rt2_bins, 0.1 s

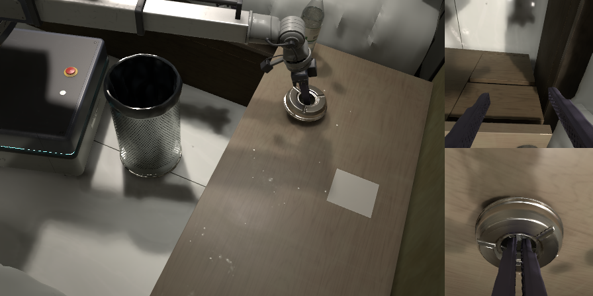R 986 -180 534, 37 0 -93, 2 100 0, 6. L 761 83 530, 32 -4 -95, 12 99 0, 80. Camera 764 -985 1452, 1 55 -83, 99 10 7

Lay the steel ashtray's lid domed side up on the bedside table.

0 128 128 128 128 128 128 181 128 128 128 128 128 128 0
